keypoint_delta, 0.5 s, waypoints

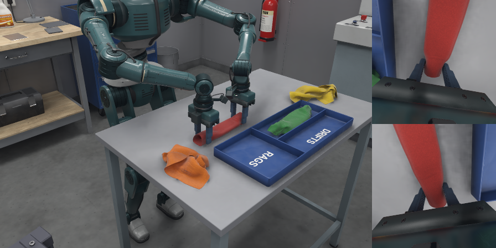R 53 649 1046, 1 100 2, 67 1 -75, 43. L 199 647 1186, 0 100 -1, -67 1 74, 44. Base. Camera 665, -1 49 87, 100 2 0

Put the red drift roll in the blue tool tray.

R500500500498500500498501500 L501500500502500496496501503 B500500500
